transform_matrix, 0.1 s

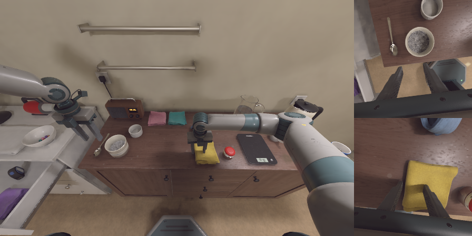R 515 -131 139, 0 -9 -100, 1 -100 9, 57. L 477 403 326, 0 0 -100, 0 -100 0, 56. Base. Head 0 44. Camera 138 1 789, 72 0 -70, 0 -100 0
right matrix: 1.000 0.010 -0.003 0.515 0.010 -0.996 -0.085 -0.131 -0.003 0.085 -0.996 0.139; gripper: 0.057
left matrix: 1.000 0.002 -0.001 0.477 0.002 -1.000 0.000 0.403 -0.001 0.000 -1.000 0.326; gripper: 0.056
base: 0.000 0.000 0.000
head: -0.001 0.768

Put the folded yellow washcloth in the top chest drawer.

right matrix: 1.000 0.010 0.000 0.515 0.009 -0.996 -0.085 -0.131 -0.001 0.085 -0.996 0.137
